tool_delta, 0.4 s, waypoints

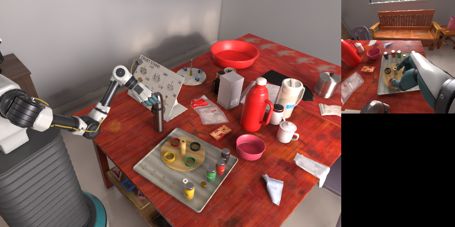R -72 805 1076, 55 78 32, 50 0 -87, 18, tips 15 24 124, 15 70 126, 7 43 74, -10 40 66, -22 39 60. Base. Camera 1124, 0 64 77, 100 0 0

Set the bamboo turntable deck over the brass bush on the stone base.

R439546545500500500510t500493500i500506499m500500500r500500500l500500500 B500499500
